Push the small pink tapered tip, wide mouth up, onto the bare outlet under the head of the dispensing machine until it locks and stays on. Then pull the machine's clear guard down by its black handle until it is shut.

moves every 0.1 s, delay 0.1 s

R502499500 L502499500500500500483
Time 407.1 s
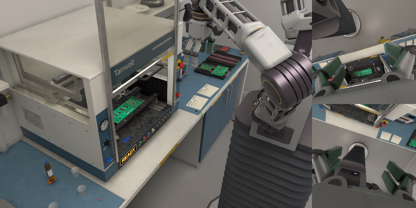C535 R562594567500600500554500584112e652573592 L540614481499600500447500415112e582586395

L498503497e492505497
L492511491500499501460e482515490
L484521484500499501465e479523484
L476530477500498501461
L472534474500498501500
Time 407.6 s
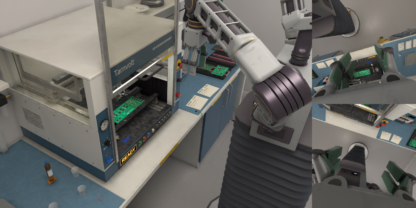C535 R562594567500600500554500584112e652573592 L533623474499600501448500414053e575596388

L472535474500498501487
R503498501 L473536476500498502500e488532483
L472537477500498502500e490531485
L472537478500498502500e490531487
L471537478500497502500e491529489
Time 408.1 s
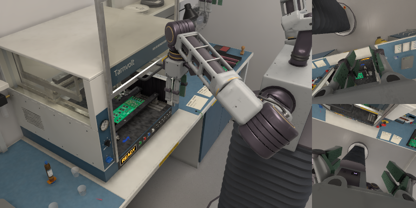C535 R562594567500600500554500584112e652573592 L518641462497600502451500413040e570611380

L470538479e494524491
L470538481500498502500e497517494
L470538482499497502500e499510496
L470539483499497502500e498505499
L470539484500498502500e495506500
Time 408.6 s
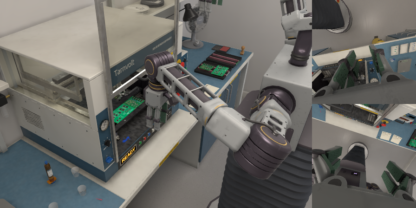C535 R562594567500600500554500584112e653573592 L500663452495600502455500411040e567623375

L470539486500498502500
L469540488500497503500
L468541489500497503500
L468541490500498502500
L468541492501498502500
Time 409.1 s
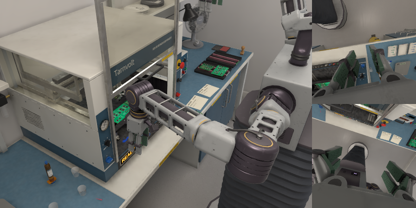C535 R562594567500600500554500584112e653573592 L483686445493600502459499409040e562628375

L468541494501497502500
L468541495500497502500
L469541497500497503500
L469542499500497503500
L468541501500497502500
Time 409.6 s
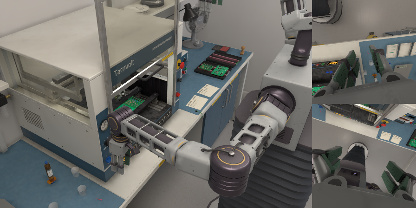C535 R562594567500600500554500584112e653573592 L463712443490599503464499407040e549650380

L468542503501497502500
L469542505501497503500
L469542506
L469541508500498502500
L470541510500497502500
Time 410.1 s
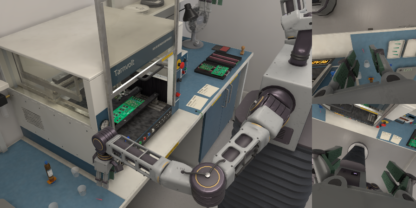C535 R562594567500600500554500584112e653573593 L445735446488599505468501405040e540677393

L471541511500497503500
L472542512
L476539511500499502500
L482533509
L488525506
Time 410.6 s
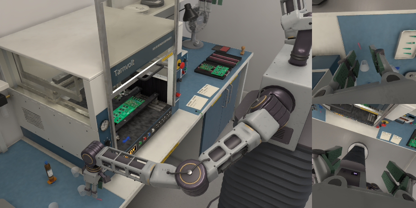C535 R562594567500600500554500584112e653573592 L430758452487599505470501405040e532690412

L492518505e490500519
L495510502e491494511
Le495495505
hold
hold
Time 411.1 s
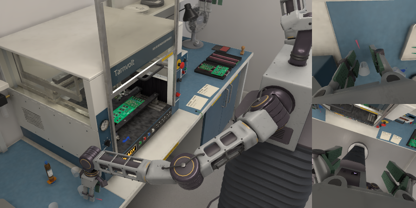C535 R562594567500600500554500584112e653573592 L427763454486599504470500404040e530688416

hold
L501498500
L501500501500499500488
L502506504
L502513507500500501479
L502516507
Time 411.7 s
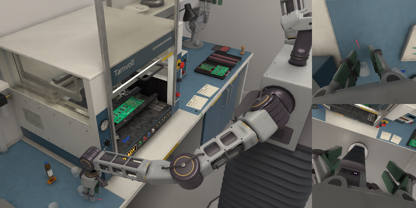C535 R562594567500600500554500584112e653573592 L427765454486599504471500404029e530689417

L503516506500500500496
L502512504e495500512
L502508501e495496508
Le497497505
hold
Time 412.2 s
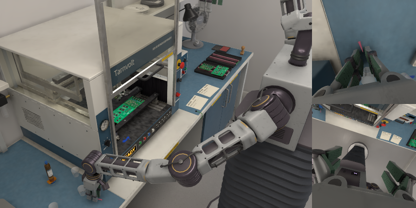C535 R562594567500600500554500584112e653573592 L428772457486599505471500404016e528690421

L501503500
hold
L501503500500499501492
L501503500500499501492
L501503500500500501492
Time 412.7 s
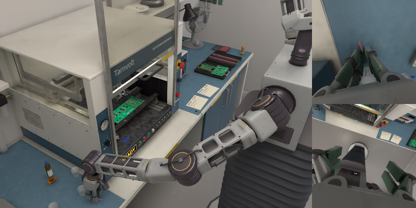C535 R562594567500600500554500584112e653573592 L428772457486599505472500404015e528689421

L502502500500500501492
hold
L501502499
hold
L501503499
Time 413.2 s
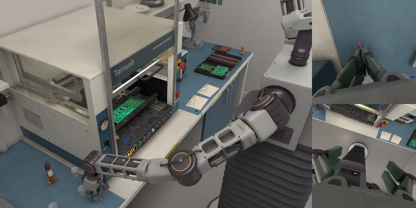C535 R562594567500600500554500584112e653573592 L428773457486599505472501404002e528690421

hold
hold
L506494494
L512484490
L519473489502497501500
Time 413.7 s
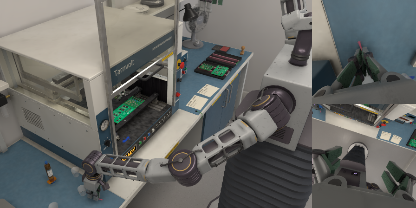C535 R562594567500600500554500584112e653573592 L429772455485599504472500404002e530688415

L525467490504494501500
L528466493505491501500
L531469500508487502500
L533471507511483502500
L535472511513480502500
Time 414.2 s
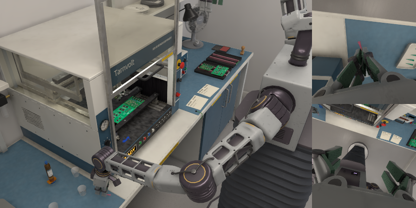C535 R562594567500600500554500584112e653573593 L443757453480597511488509401002e540676393

L537472514515478502500
L538474518516477501500
L536474522516478500500
L531477527516479500500
L526480531517480499500
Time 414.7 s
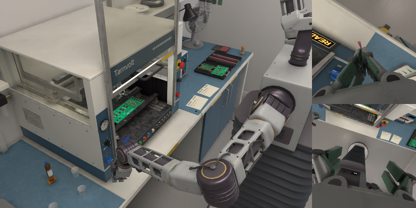C535 R562594567500600500554500584112e653573592 L460745461470592525523532408002e548659382

L523483534517481499500
L520484534516482498500
L520485534516483498500
L519485533516484498500
L519486533515485497500
